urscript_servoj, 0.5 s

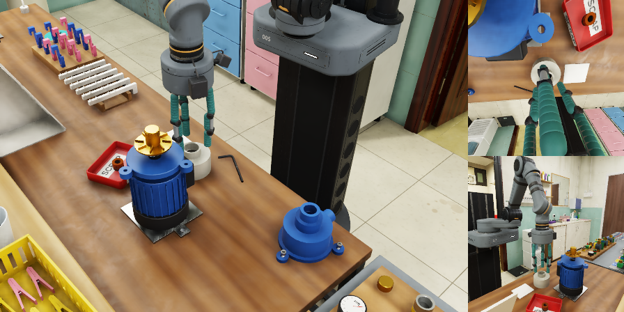R joints -34 45 25 128 -7 31 -53, 478 29 85, 1 0 -100, 55 -83 0, 54. Torso joints 751. Base. Camera 1048 639 732, -58 -50 -64, -66 75 1
servoj([-0.5873, 0.7884, 0.4438, 2.2317, -0.1297, 0.5336, -0.9276])
rq_move(147)
set_torso([0.751])
set_base([0.000, 0.000, 0.0000])

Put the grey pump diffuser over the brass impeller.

servoj([-0.5919, 0.7921, 0.4554, 2.2376, -0.1239, 0.5092, -0.9223])
